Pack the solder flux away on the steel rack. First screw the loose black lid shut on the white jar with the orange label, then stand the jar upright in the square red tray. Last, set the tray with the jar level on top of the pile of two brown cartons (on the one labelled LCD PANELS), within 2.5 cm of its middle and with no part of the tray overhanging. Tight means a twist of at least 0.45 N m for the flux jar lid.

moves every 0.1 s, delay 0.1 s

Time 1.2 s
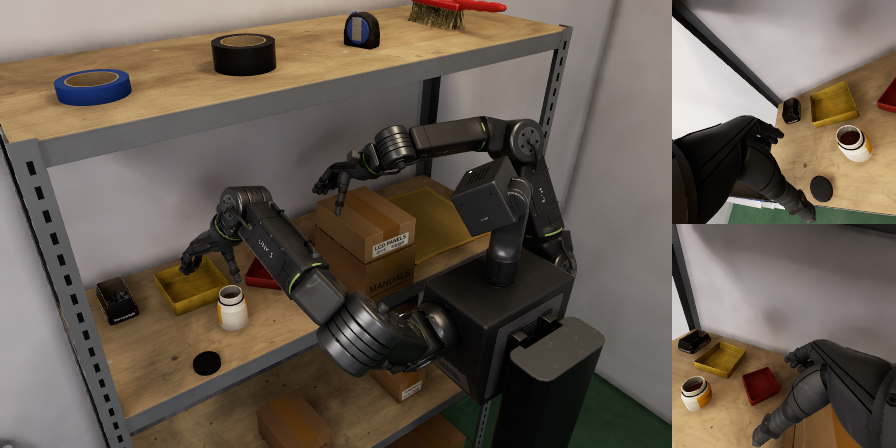C532 R491644508452586480454496589081t513490603i518589604m503590605r489590602l476588586e594616526 L439658462500600501592500462081t513510603i518411604m503410605r489410602l476412586e506634397

R467522458488504524500e468517501 L486546487499474500500e492506499
R472528464488504524500e469518502 L488546489499473500500e490506501
R478535471487505524500e471517501 L490546491500473500500
R483543477487505524500e471520504 L492547492500473501500
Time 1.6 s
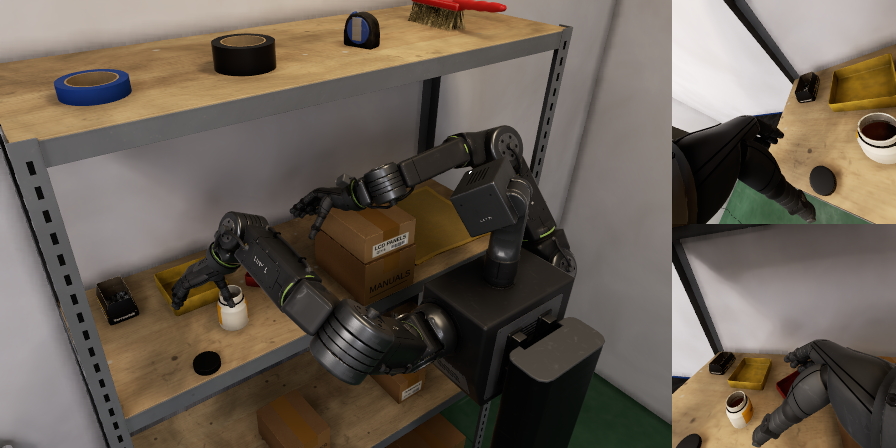C532 R480651495432568473459496591081t513490603i518589604m503590605r489590602l476588586e584621526 L434673458501600500599499489081t513510603i518411604m503410605r489410602l476412586e504636396

R489549482488504523500e469525510 L493547492500474501500
R494551488489504522500e467531514 L495548493500474501500
R498547492490503519500e469532516 L497547495500475500500
R501540495492502516500e472532516 L499545497500476500500
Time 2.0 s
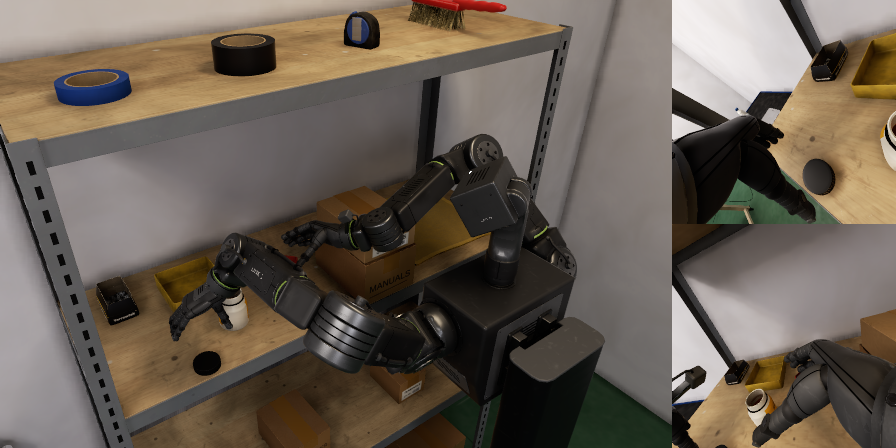C532 R475665490417547470465498594081t513490603i518589604m503590605r489590602l476588586e576628529 L431688456500600500599500517081t513510603i518411604m503410605r489410602l476412586e501635399

R502528497494501511500e479526513 L500538498500479500500
Re487518508 L501531498500483501500
L502521499500488501500
hold
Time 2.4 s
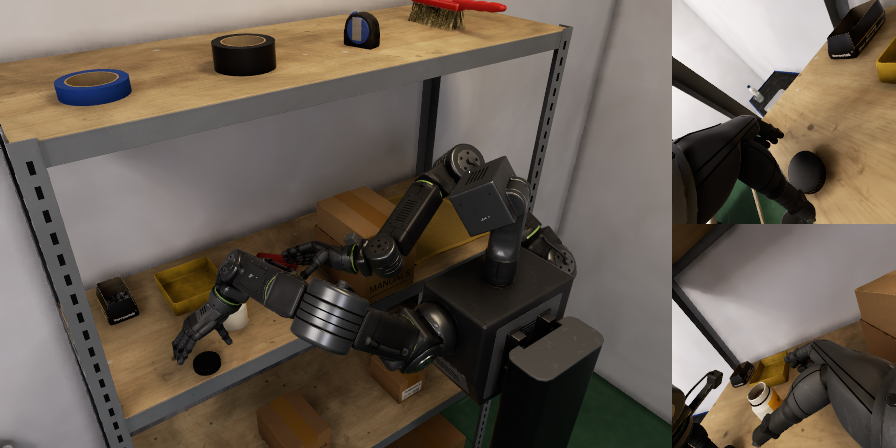C532 R474673489412535468466500594081t513490603i518589604m503590605r489590602l476588586e568636533 L430700456500600500592500538081t513510603i518411604m503410605r489410602l476412586e497633405

L502504499
hold
hold
hold
hold
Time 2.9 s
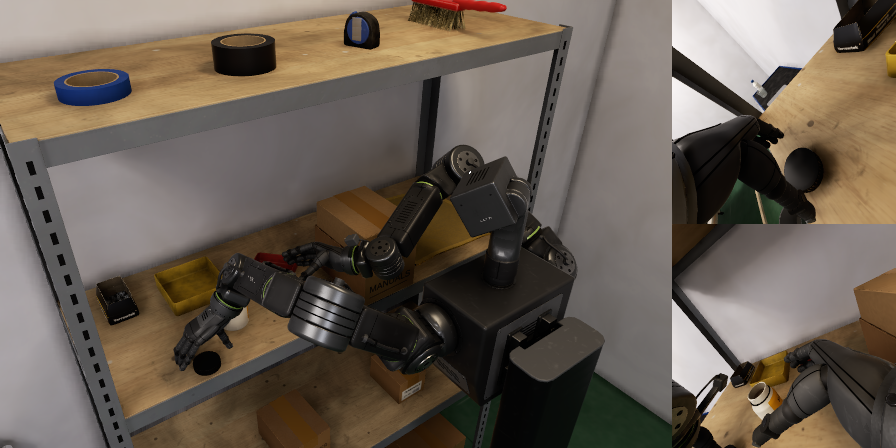C532 R475673489412534468466500594081t513490603i518589604m503590605r489590602l476588586e568637534 L430702455500600500591500542081t513510603i518411604m503410605r489410602l476412586e495633406

hold
R503499500 L503499500
R504499500 L504498500
hold
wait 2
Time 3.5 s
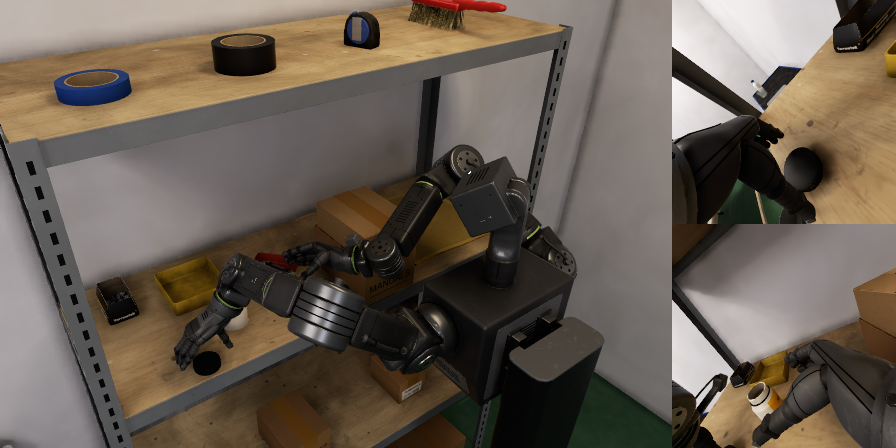C532 R475673489412534468466500594081t513490603i518589604m503590605r489590602l476588586e568637534 L431702456500600500591500542081t513510603i518411604m503410605r489410602l476412586e495633406

L502499499
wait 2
L501508501t500498501i500502501m500502500r500502500l500501501
L500516502t500493501i500507501m500508500r500508500l500505503
R502499500 L500520502499500499500t500489501i500512501m500512500r500512500l500509504
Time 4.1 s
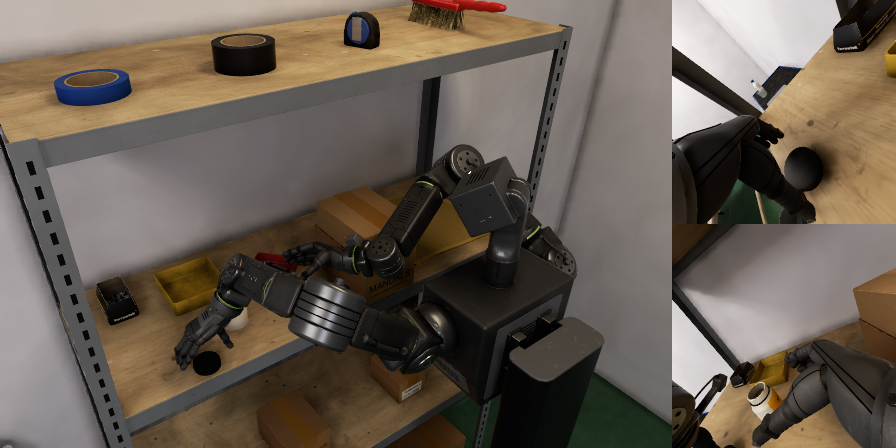C532 R475673489412534468466500594081t513490603i518589604m503590605r489590602l476588586e568637534 L431702455500600500591500542081t513510603i518411604m503411605r489410602l476412586e495633406

L500518501t500487500i500512500m500512500r500512500l501509504
Lt500488500i500511500m500512500r500512500l501508503
Lt500488500i500511500m500512500r500512500l500509502
L502501500t500492500i500511500m500512500r500512500l500508501
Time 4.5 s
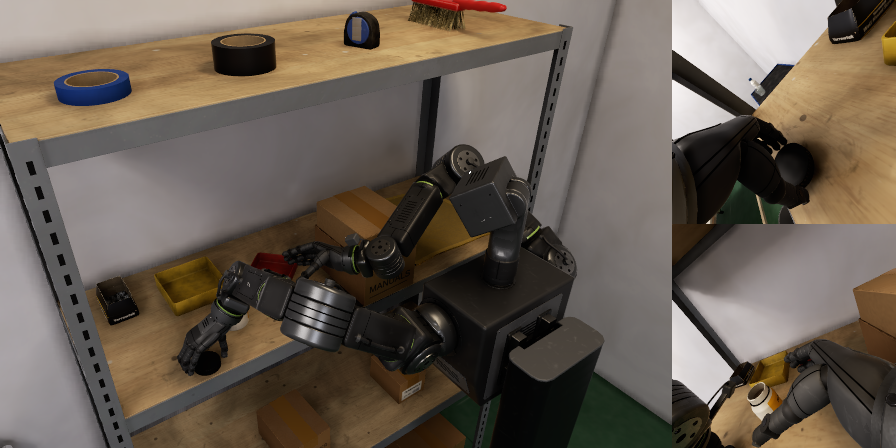C532 R475673489412534468466500594081t513490603i518589604m503590605r489590602l476588586e568637534 L430708456501600499591500542057t513495604i518426605m503425605r490425602l477423591e492635408

Lt500493500i500502500m500500499r500504500l500506500
L502500500t501478497i500506499m500501499
Lt502465492i499513498m500505498
Lt503465491i499518498m500509499
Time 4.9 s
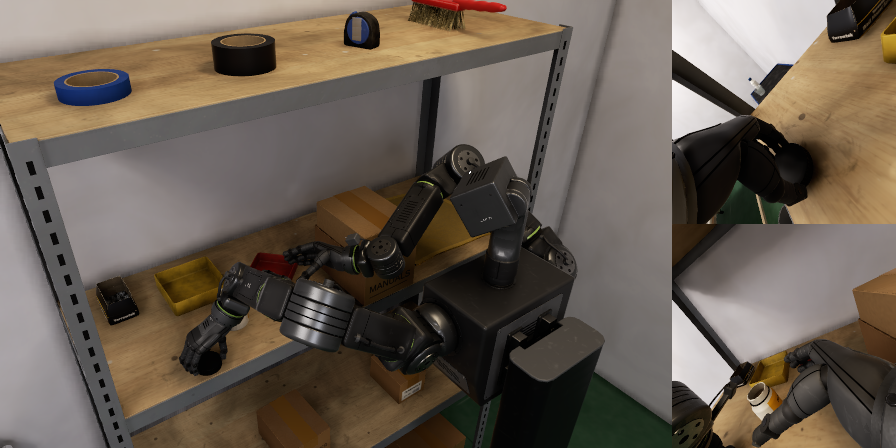C532 R475673489412534468466500594081t513490603i518589604m503590605r489590602l476588586e568637534 L431708456501600499591500542050t513492605i518429605m503429605r490434602l477432592e492635408

Lt503466491i499522497m501514498r500501500l500501500
L502497500r500505499l500502500
L503485502
L503470504501499501500r500505499
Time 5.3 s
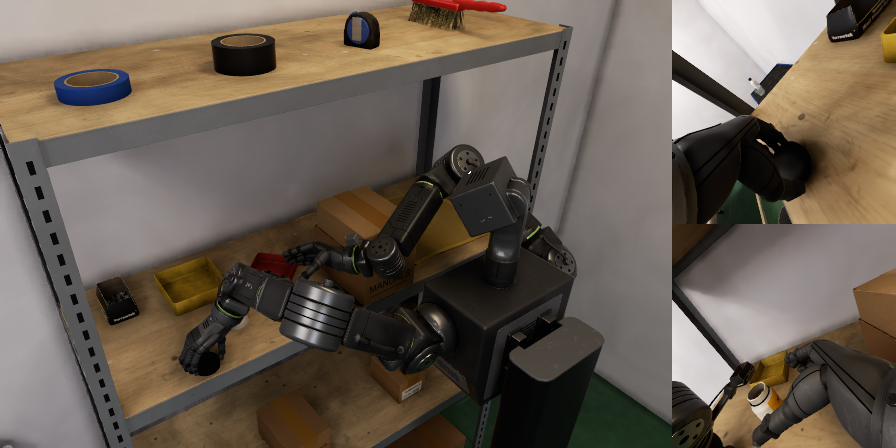C532 R475673489412534468466500594081t513490603i518589604m503590605r489590602l476588586e568637534 L430708456501600499591500542048t513489605i518428605m503428605r489434602l477433592e492635408

L504452507501498501500
L505440511501497501500
L509438521500497500500
L512443533500496500500
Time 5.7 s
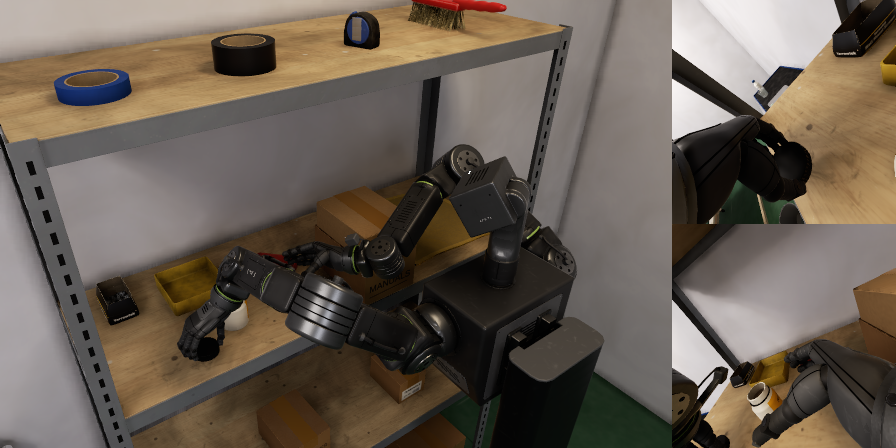C532 R475673489412534468466500594081t513490603i518589604m503590605r489590602l476588586e568637534 L431697458500600500590500543048t514489605i518429605m503429605r489436602l477434592e495632408

L516460547e499478538
L518477558500497500500e495479548
L519492562501497500500t501465490r501503500e493482552
L519500560501497500500e491488550
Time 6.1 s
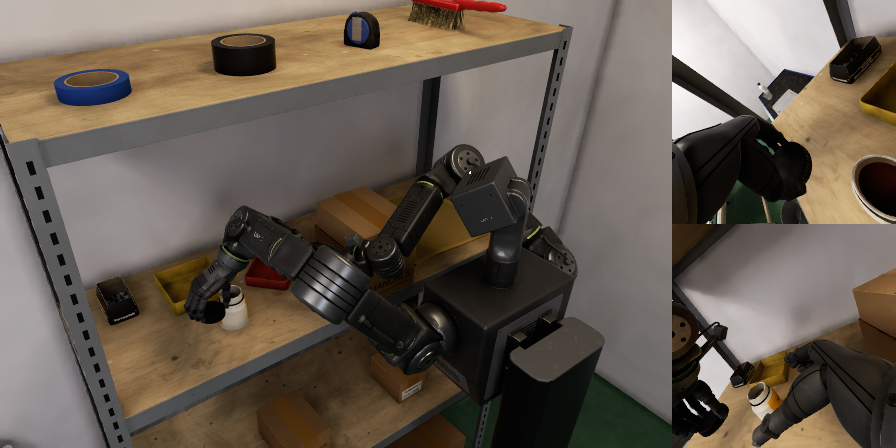C532 R475673489412534468466500594081t513490603i518589604m503590605r489590602l476588586e568637534 L434683470500600500588500547048t514489605i518429605m503429605r489436602l477434592e496626417

L516503550e490494541
L513504538e489499531
L509503524501499500500e491501519
hold
